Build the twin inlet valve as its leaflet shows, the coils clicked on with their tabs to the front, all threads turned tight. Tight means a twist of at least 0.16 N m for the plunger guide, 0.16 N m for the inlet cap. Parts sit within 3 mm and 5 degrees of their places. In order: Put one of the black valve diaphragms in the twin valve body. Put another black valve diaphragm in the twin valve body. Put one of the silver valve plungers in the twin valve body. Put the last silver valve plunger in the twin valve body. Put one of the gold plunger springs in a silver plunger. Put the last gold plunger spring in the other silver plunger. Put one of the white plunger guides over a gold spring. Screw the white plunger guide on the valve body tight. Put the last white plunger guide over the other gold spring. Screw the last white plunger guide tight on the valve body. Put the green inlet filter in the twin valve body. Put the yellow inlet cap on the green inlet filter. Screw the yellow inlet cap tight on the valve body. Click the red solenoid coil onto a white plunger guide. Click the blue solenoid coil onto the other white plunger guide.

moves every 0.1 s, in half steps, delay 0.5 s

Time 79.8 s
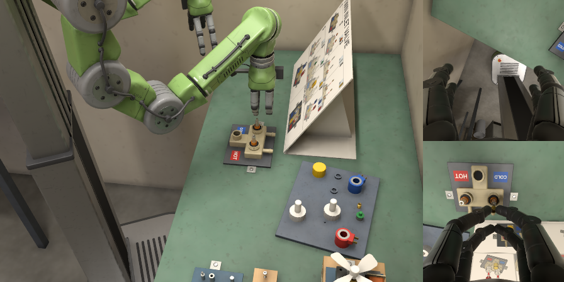C544 R516698488500600499516500599005t518490647i518511647m482507646r482495646e454659450 L477678553500600500524500403126t518574647i518426647m482426647r482574647e406640533

hold
hold
R498500500
hold
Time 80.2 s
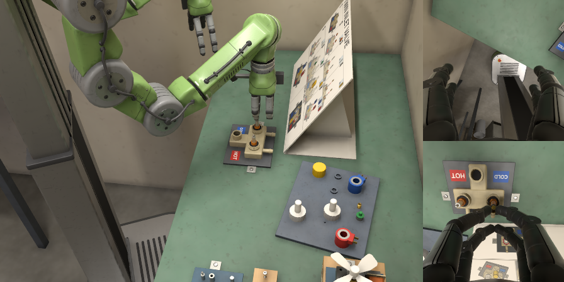C544 R517703488500600499516501599005t518490647i518511647m482507646r482495646e453661450 L477678553500600500524500403126t518574647i518426647m482426647r482574647e407640533

Rt500504498i500494498m500495498r500505498
Rt500501499i500498499m500498499r500502499
R498498498t500499500i500501500m500501500r500499500
Rt500499500
Rt500498500i500502500m500502500r500498500
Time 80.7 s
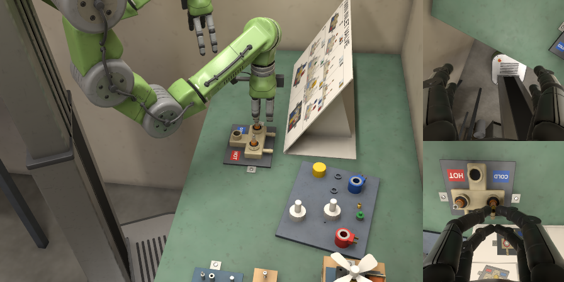C544 R516704488500600500516500599005t518490647i518511647m482507646r482495646e453662449 L477678553500600500524500403126t518574647i518426647m482426647r482574647e406640533

Rt500497500i500502500m500503500r500497500
Rt500495500i500505500m500506500r500493500
Ri500503500r500492500
hold
